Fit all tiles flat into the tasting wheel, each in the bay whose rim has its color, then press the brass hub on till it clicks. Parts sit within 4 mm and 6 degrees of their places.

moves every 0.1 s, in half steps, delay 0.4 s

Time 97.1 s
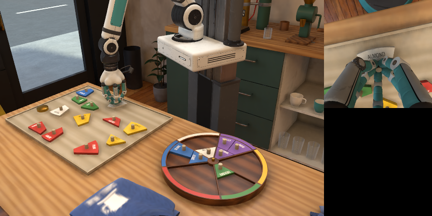C528 R444650548500600500473500404011t500488647i514496647m509512647r492511647l489496648e483495569

R511456494500498500500
R525460480500494500500
R544470466500490500500
R565480447500486500500
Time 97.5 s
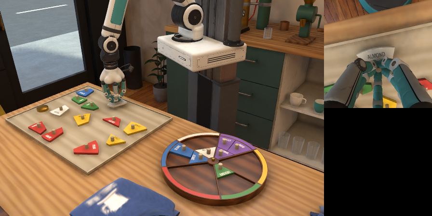C528 R444647548500600500473500404008t500489647i512496647m508511647r493509647l490496646e485494570

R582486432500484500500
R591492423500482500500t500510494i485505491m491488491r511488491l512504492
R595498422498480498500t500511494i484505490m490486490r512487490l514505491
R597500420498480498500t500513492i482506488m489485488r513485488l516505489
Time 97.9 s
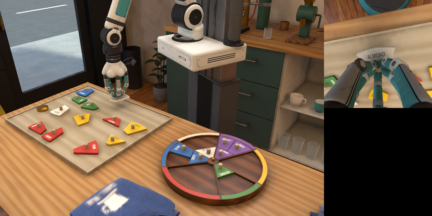C528 R449639543500600500477500403008t500489647i512496647m508511647r493509647l490496646e493489571

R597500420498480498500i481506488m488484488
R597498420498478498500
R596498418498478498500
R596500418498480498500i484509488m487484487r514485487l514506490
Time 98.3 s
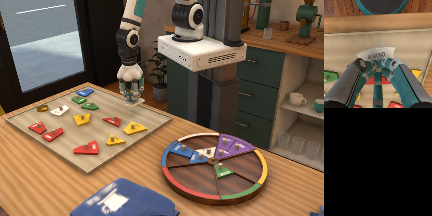C528 R468638527499600501490501401008t500489647i512496647m508510647r493509647l490497646e503487565

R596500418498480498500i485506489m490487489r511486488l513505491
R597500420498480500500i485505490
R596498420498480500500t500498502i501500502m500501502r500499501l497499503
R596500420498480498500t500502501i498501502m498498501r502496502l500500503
